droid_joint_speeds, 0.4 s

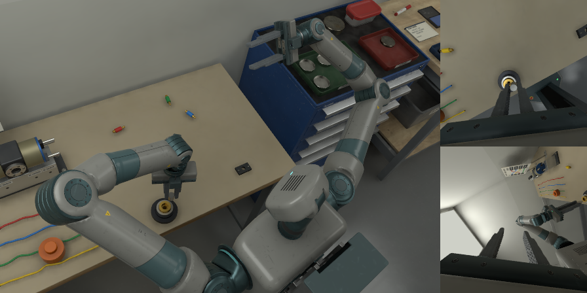R joints 99 69 -65 107 -7 52 -110, 482 -205 483, 1 100 7, -55 7 -83, 54. L joints 134 31 -116 135 -63 64 -121, 393 120 110, 0 -1 -100, -51 -86 1, 20. Torso joints 578. Camera -69 527 1316, 35 -45 -82, -62 -77 15

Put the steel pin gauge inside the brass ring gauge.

[0.00, 0.00, 0.00, 0.00, 0.00, 0.00, 0.01, 0.58, -0.04, 0.03, -0.05, 0.04, -0.09, -0.03, 0.01, 1.00, -0.001]
